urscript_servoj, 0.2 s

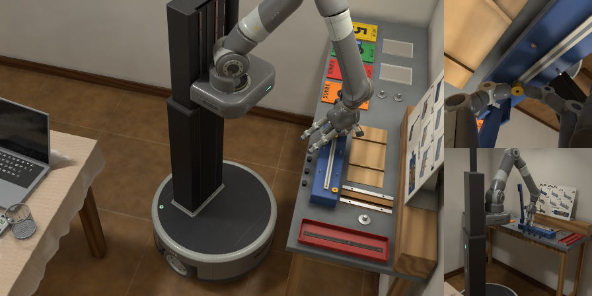R joints -43 31 -29 123 21 48 94, 434 159 72, -16 8 -98, -46 -89 0, 19, tips 0 -23 158, 30 123 158, 0 19 160, -30 123 158. Torso joints 783. Base. Camera 921 -1196 1495, -40 54 -74, 79 61 2
servoj([-0.7552, 0.5480, -0.4993, 2.1523, 0.3654, 0.8400, 1.6437])
rq_move(224)
set_thumb([0.000, -0.023, 0.158])
set_index([0.030, 0.123, 0.158])
set_middle([0.000, 0.019, 0.160])
set_ring([-0.030, 0.123, 0.158])
set_torso([0.783])
set_base([0.000, 0.000, 0.0000])

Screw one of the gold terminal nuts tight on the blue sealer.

servoj([-0.7616, 0.5468, -0.5082, 2.1593, 0.3865, 0.8355, 1.6779])
rq_move(252)
set_thumb([0.000, -0.015, 0.154])
set_index([0.030, 0.116, 0.164])
set_middle([0.000, 0.009, 0.154])
set_ring([-0.030, 0.120, 0.161])
set_base([0.000, 0.000, -0.0001])
